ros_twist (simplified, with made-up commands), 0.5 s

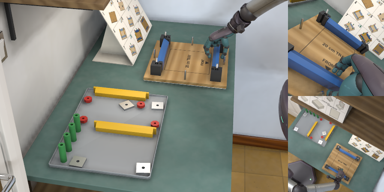R 369 -503 850, 1 5 -100, 100 -3 1, 41, tips 15 19 124, 23 74 125, 7 75 126, -10 41 62, -21 39 56. Base. Camera 391 1155 1755, 15 -81 -57, -98 -18 0

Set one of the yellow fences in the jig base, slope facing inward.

twist: {linear: {x: 0.014, y: 0.031, z: 0.074}, angular: {x: 0.00, y: 0.00, z: 0.09}}
gripper: {position: 0.041}
thumb: {thumb_x: 0.000, thumb_y: 0.000, thumb_z: 0.000}
index: {index_x: 0.000, index_y: 0.000, index_z: 0.000}
middle: {middle_x: 0.000, middle_y: 0.000, middle_z: 0.000}
ring: {ring_x: 0.000, ring_y: -0.002, ring_z: 0.006}
little: {little_x: 0.000, little_y: -0.001, little_z: 0.007}
cmd_vel: {linear: {x: 0.000, y: 0.000}, angular: {z: 0.000}}
